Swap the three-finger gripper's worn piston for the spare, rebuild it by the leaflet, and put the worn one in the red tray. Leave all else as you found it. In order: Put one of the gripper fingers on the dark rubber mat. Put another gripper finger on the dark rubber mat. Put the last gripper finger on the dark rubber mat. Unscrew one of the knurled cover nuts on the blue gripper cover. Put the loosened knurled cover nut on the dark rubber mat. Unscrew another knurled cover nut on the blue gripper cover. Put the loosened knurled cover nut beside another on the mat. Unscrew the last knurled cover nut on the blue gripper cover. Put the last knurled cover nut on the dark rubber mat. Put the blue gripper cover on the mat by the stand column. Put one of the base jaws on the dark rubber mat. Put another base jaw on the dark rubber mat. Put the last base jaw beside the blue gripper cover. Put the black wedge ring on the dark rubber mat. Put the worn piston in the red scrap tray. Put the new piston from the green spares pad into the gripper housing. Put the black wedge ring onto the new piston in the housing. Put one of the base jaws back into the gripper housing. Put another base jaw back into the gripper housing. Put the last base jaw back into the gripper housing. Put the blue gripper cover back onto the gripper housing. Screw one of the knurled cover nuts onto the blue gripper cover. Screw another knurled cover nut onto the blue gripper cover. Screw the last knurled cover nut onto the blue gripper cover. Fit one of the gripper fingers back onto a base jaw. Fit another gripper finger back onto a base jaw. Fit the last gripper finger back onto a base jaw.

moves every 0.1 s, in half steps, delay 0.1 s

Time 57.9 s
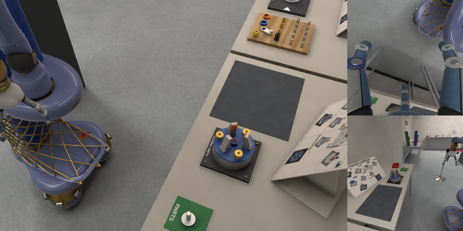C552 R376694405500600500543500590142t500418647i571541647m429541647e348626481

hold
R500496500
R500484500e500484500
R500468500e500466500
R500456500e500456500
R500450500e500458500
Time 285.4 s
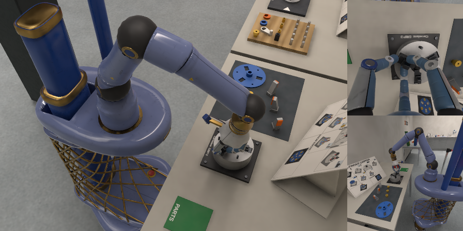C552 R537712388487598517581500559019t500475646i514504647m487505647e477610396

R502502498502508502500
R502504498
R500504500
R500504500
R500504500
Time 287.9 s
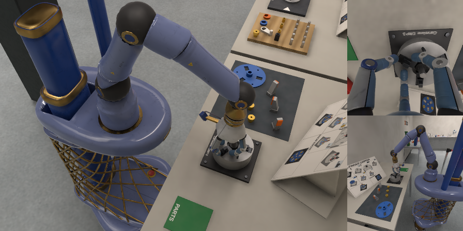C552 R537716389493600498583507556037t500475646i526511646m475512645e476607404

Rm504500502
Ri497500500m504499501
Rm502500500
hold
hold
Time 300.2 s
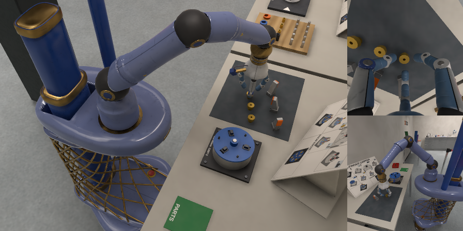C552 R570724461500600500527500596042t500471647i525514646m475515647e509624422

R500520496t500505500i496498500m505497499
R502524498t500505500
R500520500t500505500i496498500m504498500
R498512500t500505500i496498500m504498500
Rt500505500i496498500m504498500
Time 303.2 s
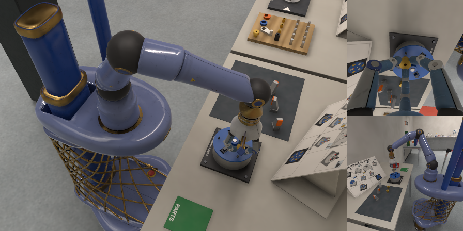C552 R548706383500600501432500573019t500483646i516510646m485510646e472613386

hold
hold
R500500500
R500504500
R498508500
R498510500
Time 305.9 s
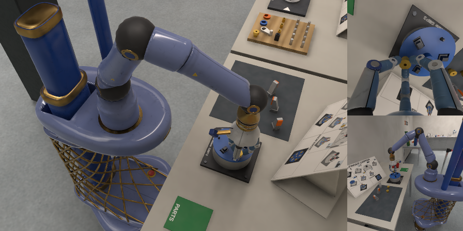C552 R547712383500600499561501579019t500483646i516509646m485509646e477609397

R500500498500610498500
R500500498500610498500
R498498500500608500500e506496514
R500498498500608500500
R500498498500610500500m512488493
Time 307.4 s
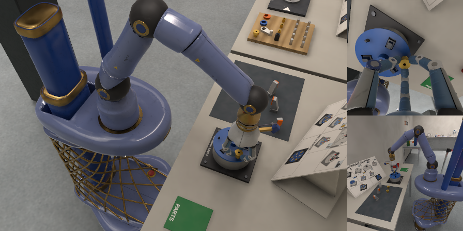C552 R547712383500600500450500413019t500482647i515508646m485508646e483607411

R500498498500608500500
R500498498500608500500
R500498498500600500500t500515493i488492493m513490492
R500498498498564500500
R500498498498522500500
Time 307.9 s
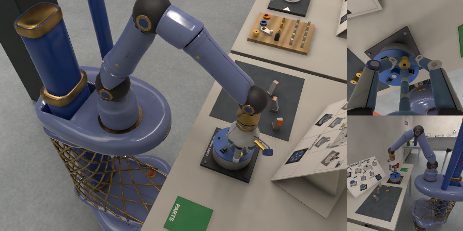C552 R547712383500600501400500501019t500482647i515509646m484508646e485607415

hold
hold
R500500500500500500500
hold
hold
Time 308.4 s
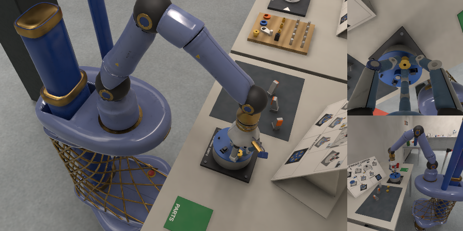C552 R547712383500600500400500506019t500482647i515509646m484508646e485607415

hold
R500498498500496500500t500509496i493494496m508493495
R500498496500492500500t500502499i499499499m502499499
R500498498500482500500t500499500i501500500m499500500
R500498498500464500500t500498500i501500500m499501500
R500498498500430500500t500498500i502500500m499501500
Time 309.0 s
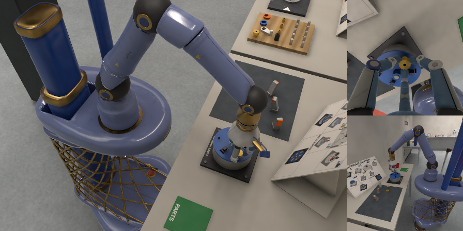C552 R547712383500600500400500495023t500481647i516510646m482508647e485607415

R500500500500398500500t500498500i502501500m499502500
R500500502500386500500t500496500i503502500m498502500
R500500500500384500500m498502499
R500500500500380500500i502501500
R500500500500382500500m499501500
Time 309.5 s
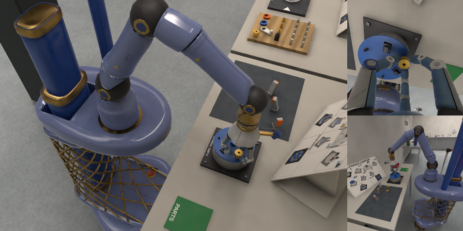C552 R547711383500600500448500414030t500476647i519511646m480511646e484607411

R500500500500382500500i502501500
R500500500500382500500
R500500500500384502500
R500498500500382502500
R500498500502384500500
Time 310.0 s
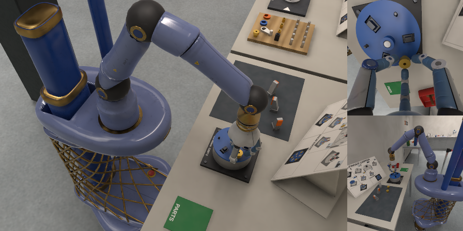C552 R547711383500600500564500423033t500476647i521512646m479512647e481608406

R500500500502384500500e489504474
R500500500500382500500
R500500500500384500500
R500500502500382500500
R500500500500382500500
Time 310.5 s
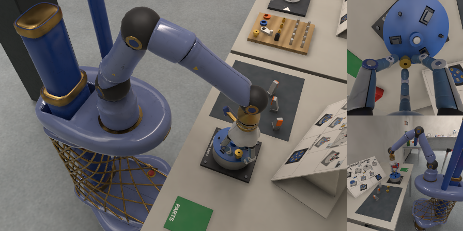C552 R547711383500600500599500512033t500476647i521512646m479512647e479608401

R500500500500382500500
R500500500500382500500
R500500500500384500500
R500500500500384500500e489510468
R500498500500384500500
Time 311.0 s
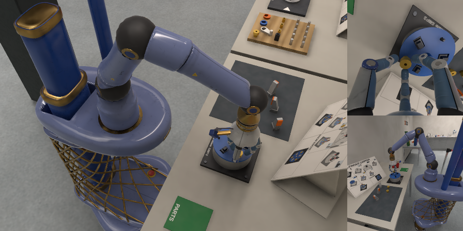C552 R547712383500600500532500595033t500476647i521512646m479512647e477610395

R500500500500384500500
R500500502500382500500
R500500502500392500500
R500500500500432500500
R500500500500476500500
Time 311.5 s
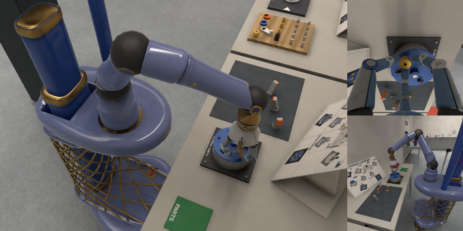C552 R547711383500600500433500574033t500476647i521512646m479512647e474614386

hold
hold
Rt500504500i499499501m503499500
R500500500500504500500t500506500i497498501m505498500
R500500500500506500500t500506499i496498500
R500498500500508500500t500506500i495497500m505497500
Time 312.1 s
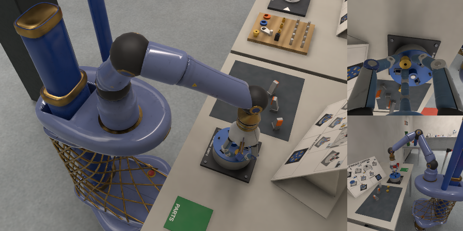C552 R547712383500600500433500574027t500480647i519511647m482511647e474614386

R500498500500518500500t500506500i495497500m505497500
R500500500500536500500t500501499i499499499m501499499
R498500500500570500500t500505497i493496496m507495496
R498500500500600500500t500510494i486493492m513491492
R498500500498614500500t500514493i483491491m516489490
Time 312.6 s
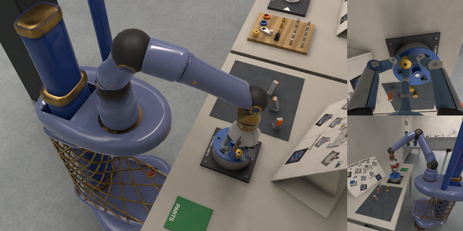C552 R547711383500600500459500591022t500482647i517509647m484510647e475612389

R498498498498616500500i485492492e507490526
R498498500500616500500
R498498498500618500500
R500498500500618500500m515489491
R500498500500618500500
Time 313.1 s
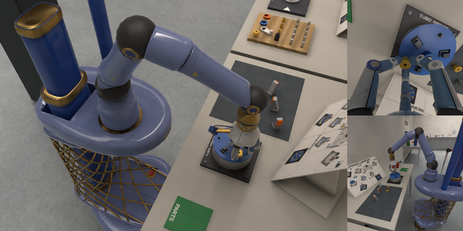C552 R547712383500600500562500578019t500483646i515510646m485510646e477610396

R498498498500618500500
R498498498500618500500
R500498500500616500500
R500498498500616500500
R498496498500618500500
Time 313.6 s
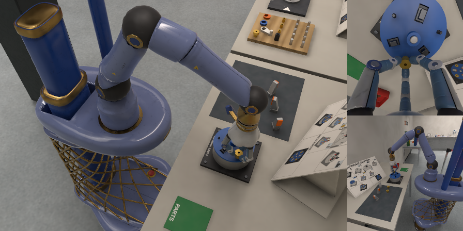C552 R547712383500600500598500478019t500483646i516509646m485510646e480608403

R498496498498616500500i485492492m513488491
R500498498498616500500
R500498498500618500500e506498512
R498496498500616500500
R498496498500616500500
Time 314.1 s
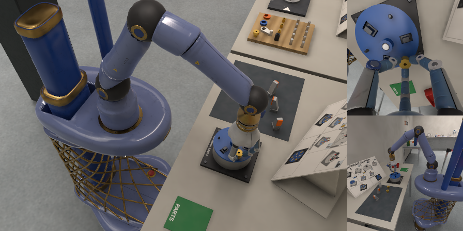C552 R547712383500600501523501403019t500482646i516509646m485509646e482608408

R498498498498618500500
R498498498498618500500
R498496498498618500500
R498496498500618500500
R498496498500618500500
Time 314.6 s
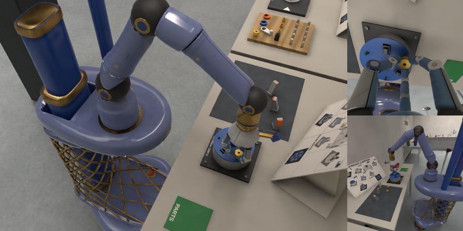C552 R547712383500600501417500445019t500482647i515509646m484508646e485607414

R498496498498610500500i487493493m514490492
R498496498498568500500
hold
hold
hold
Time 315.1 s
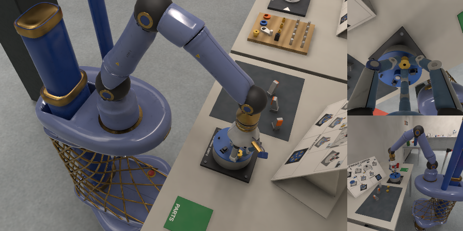C552 R547712383501600500400501506019t500482646i514509646m483508646e486607416

R500500500500500500500i489491493m516490491
hold
hold
hold
R500500500500500500500
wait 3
R500498498500498500500t500510495i492493495m511493494
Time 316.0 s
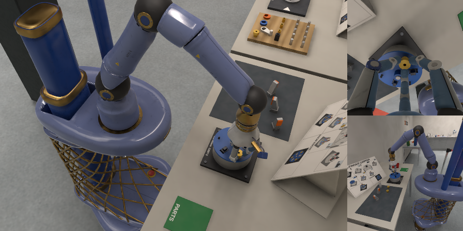C552 R547712383501600500400501506019t500482646i514509646m484508646e486607416

R498496498500492500500t500503499i498498499m503498499
R498496498500480500500t500499500i501500500m499500500
R500496498500464500500t500499500i501501500m499501500
R500498500500430500500t500499500i502501500m499502500
R500500500500398500500t500498500i502501500m499502500
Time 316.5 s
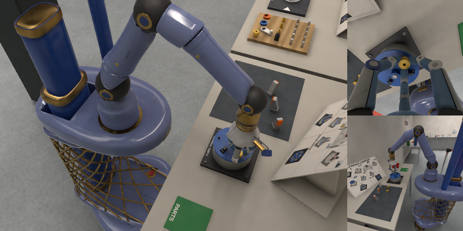C552 R547711383501600501401501484023t500480647i516510646m481509647e485607416

R498500500500384500500t500497500i503501500m498502500
R498500500500384500500t500497499
R500498500500382500500
R502498500500382502500i502501501m499501500
R500500500500384500500i502501500
